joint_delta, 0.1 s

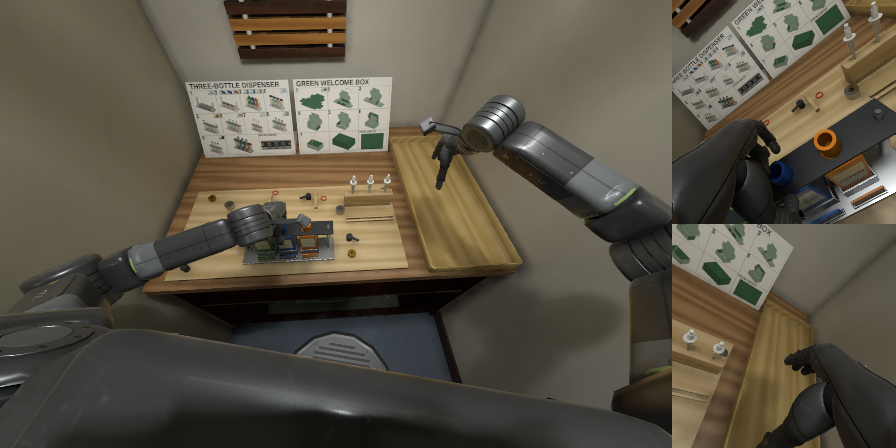R joints 73 41 -69 96 -132 78 -125, 570 -195 273, 0 0 -100, 100 -5 0, 96, tips 15 -12 123, 21 106 124, 4 106 125, -13 107 122, -28 104 102. L joints 29 52 -54 127 15 -82 75, 404 216 138, 6 -3 -100, -98 -20 -6, 36, tips 14 -12 111, 15 -81 111, 7 -45 63, -10 -43 56, -22 -42 51. Torso joints 369. Base. Camera 65 11 690, 56 8 -82, 15 -99 0

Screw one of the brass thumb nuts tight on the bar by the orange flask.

Rt500500500 L515503512517523478492499t501499500i500500501m500502507r500501504l500502503 B500500500
